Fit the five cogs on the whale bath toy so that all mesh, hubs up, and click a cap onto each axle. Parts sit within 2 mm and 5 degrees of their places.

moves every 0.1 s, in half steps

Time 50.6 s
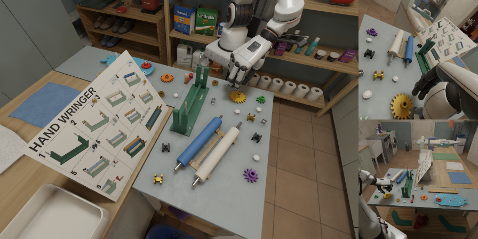C554 R572629393499600501414499449027t521542677i533590678m509591678r486557594l470555585e583509500

hold
R500502500
hold
hold
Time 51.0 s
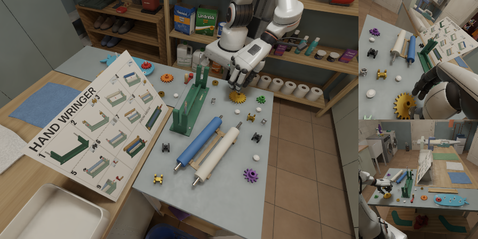C554 R573631392499600500414500449027t521542677i533590678m509591678r486557594l470555585e583509498

hold
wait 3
R499514499
R499528496
R499538496
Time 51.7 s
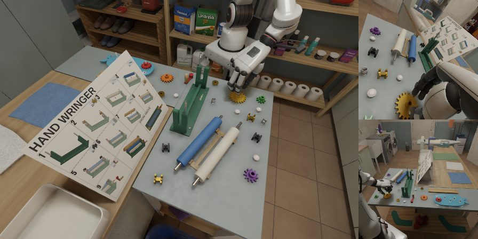C554 R573634392500600500414500449027t521542677i533590678m509591678r486557594l470555585e583509496

R499538499
R499530501499498499500
R500520503
hold
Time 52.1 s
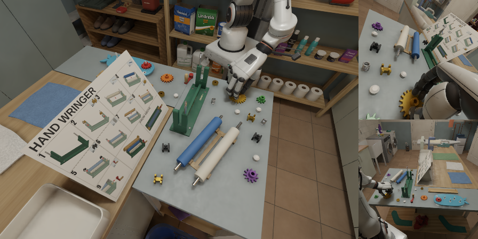C554 R573641391500600500415500448027t521542677i533590678m509591678r486557594l470555585e584509491

R499502501
Rt501500500
hold
Rt501504500i500496500m500497500
Rt501506500i500494500m500495500
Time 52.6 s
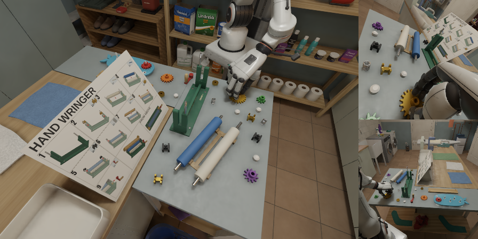C554 R573641391501600500415500448026t521542677i533590678m509590678r486557594l470555585e584509491

Ri500494500m500495500
Rt500506500i500494500m500494500
Rt500506500i500498500m500494500
Rt500506500m500494500
